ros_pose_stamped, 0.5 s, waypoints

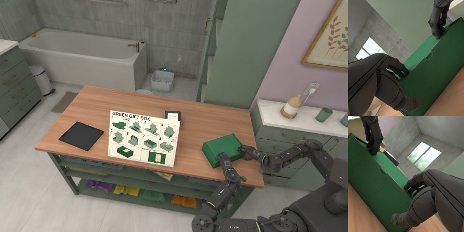R 502 -7 71, 52 16 -84, 79 28 55, 53, tips 13 8 104, 17 74 105, 3 74 105, -10 72 103, -23 73 92. L 504 138 71, 52 -18 -84, -78 31 -54, 54, tips 13 -8 104, 18 -75 105, 4 -74 105, -11 -72 103, -23 -73 92. Base. Camera 71 751 1074, 63 -35 -70, -41 -91 8
right_pose: {position: {x: 0.5019, y: -0.0070, z: 0.0714}, orientation: {x: 0.555, y: 0.782, z: 0.225, w: 0.175}}
right_gripper: {position: 0.0529}
right_thumb: {thumb_x: 0.0130, thumb_y: 0.0083, thumb_z: 0.1040}
right_index: {index_x: 0.0173, index_y: 0.0739, index_z: 0.1053}
right_middle: {middle_x: 0.0033, middle_y: 0.0736, middle_z: 0.1050}
right_ring: {ring_x: -0.0105, ring_y: 0.0717, ring_z: 0.1025}
right_little: {little_x: -0.0227, little_y: 0.0727, little_z: 0.0918}
left_pose: {position: {x: 0.5040, y: 0.1383, z: 0.0714}, orientation: {x: -0.540, y: 0.792, z: -0.228, w: 0.170}}
left_gripper: {position: 0.0539}
left_thumb: {thumb_x: 0.0127, thumb_y: -0.0077, thumb_z: 0.1044}
left_index: {index_x: 0.0179, index_y: -0.0746, index_z: 0.1055}
left_middle: {middle_x: 0.0036, middle_y: -0.0737, middle_z: 0.1050}
left_ring: {ring_x: -0.0109, ring_y: -0.0717, ring_z: 0.1026}
left_little: {little_x: -0.0227, little_y: -0.0732, little_z: 0.0917}
base: {forward: 0.0000, left: 0.0000, turn_left: 0.000}

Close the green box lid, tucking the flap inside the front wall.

right_pose: {position: {x: 0.4992, y: -0.0089, z: 0.0780}, orientation: {x: 0.555, y: 0.783, z: 0.222, w: 0.172}}
right_gripper: {position: 0.0499}
right_thumb: {thumb_x: 0.0130, thumb_y: 0.0071, thumb_z: 0.1040}
right_index: {index_x: 0.0184, index_y: 0.0694, index_z: 0.1052}
right_middle: {middle_x: 0.0040, middle_y: 0.0688, middle_z: 0.1051}
right_ring: {ring_x: -0.0104, ring_y: 0.0720, ring_z: 0.1025}
right_little: {little_x: -0.0227, little_y: 0.0725, little_z: 0.0919}
left_pose: {position: {x: 0.5025, y: 0.1397, z: 0.0739}, orientation: {x: -0.540, y: 0.793, z: -0.226, w: 0.168}}
left_gripper: {position: 0.0505}
left_thumb: {thumb_x: 0.0130, thumb_y: -0.0074, thumb_z: 0.1044}
left_index: {index_x: 0.0179, index_y: -0.0696, index_z: 0.1054}
left_middle: {middle_x: 0.0029, middle_y: -0.0695, middle_z: 0.1058}
left_ring: {ring_x: -0.0109, ring_y: -0.0719, ring_z: 0.1026}
left_little: {little_x: -0.0227, little_y: -0.0737, little_z: 0.0918}
base: {forward: 0.0000, left: -0.0001, turn_left: 0.000}
